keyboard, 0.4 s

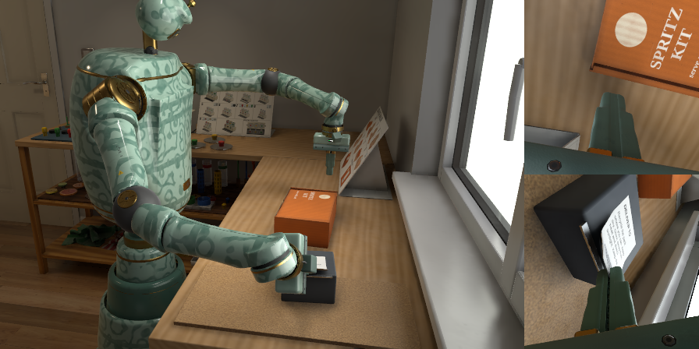R 98 494 837, 39 54 75, 5 -82 57, 0. L 223 463 1392, -1 100 -1, -98 0 21, 0. Base. Camera 610, 0 32 95, 100 -1 0

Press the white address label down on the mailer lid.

R> d1 r59 w12 x1
